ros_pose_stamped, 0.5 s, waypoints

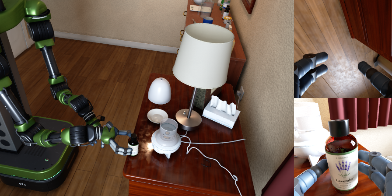R 748 -332 788, 96 -25 -11, -25 -97 0, 45, tips 0 -31 146, 12 31 147, -12 31 147. L 543 -203 598, 24 -24 -94, 85 -41 33, 50, tips 0 34 146, 12 -33 147, -12 -33 147. Camera 865 -999 1596, -8 78 -62, 98 16 7
right_pose: {position: {x: 0.7485, y: -0.3321, z: 0.7876}, orientation: {x: 0.738, y: -0.095, z: 0.663, w: 0.085}}
right_gripper: {position: 0.0451}
right_thumb: {thumb_x: 0.0000, thumb_y: -0.0313, thumb_z: 0.1458}
right_index: {index_x: 0.0115, index_y: 0.0310, index_z: 0.1470}
right_middle: {middle_x: -0.0115, middle_y: 0.0309, middle_z: 0.1470}
left_pose: {position: {x: 0.5426, y: -0.2028, z: 0.5985}, orientation: {x: 0.840, y: 0.515, z: 0.041, w: 0.168}}
left_gripper: {position: 0.0496}
left_thumb: {thumb_x: 0.0000, thumb_y: 0.0337, thumb_z: 0.1457}
left_index: {index_x: 0.0115, index_y: -0.0330, index_z: 0.1467}
left_middle: {middle_x: -0.0115, middle_y: -0.0329, middle_z: 0.1467}

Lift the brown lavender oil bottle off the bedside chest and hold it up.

right_pose: {position: {x: 0.7342, y: -0.3319, z: 0.8027}, orientation: {x: 0.735, y: -0.090, z: 0.667, w: 0.084}}
right_gripper: {position: 0.0257}
right_thumb: {thumb_x: 0.0000, thumb_y: 0.0023, thumb_z: 0.1317}
right_index: {index_x: 0.0115, index_y: 0.0022, index_z: 0.1377}
right_middle: {middle_x: -0.0115, middle_y: 0.0021, middle_z: 0.1376}
left_pose: {position: {x: 0.5427, y: -0.2028, z: 0.5985}, orientation: {x: 0.840, y: 0.515, z: 0.041, w: 0.169}}
left_gripper: {position: 0.0499}
left_thumb: {thumb_x: 0.0000, thumb_y: 0.0339, thumb_z: 0.1460}
left_index: {index_x: 0.0115, index_y: -0.0333, index_z: 0.1468}
left_middle: {middle_x: -0.0115, middle_y: -0.0333, middle_z: 0.1468}
